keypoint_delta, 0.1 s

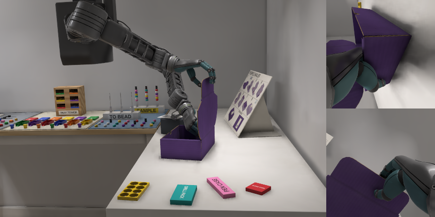R 163 152 1391, 55 81 -19, 77 -58 -26, 23, tips 15 28 124, 21 65 125, 4 66 125, -12 65 122. L 162 391 1520, 75 64 -16, 29 -10 95, 4, tips 12 -33 123, 20 -52 124, 3 -52 124, -12 -51 121. Base. Camera 422, -1 17 99, 100 5 0

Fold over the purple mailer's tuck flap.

R499500500507496498494505502t500504500i500495500m500495500r499494500 L499510500498500499501499508t506469486i500516492m502507496r501504499 B500500500
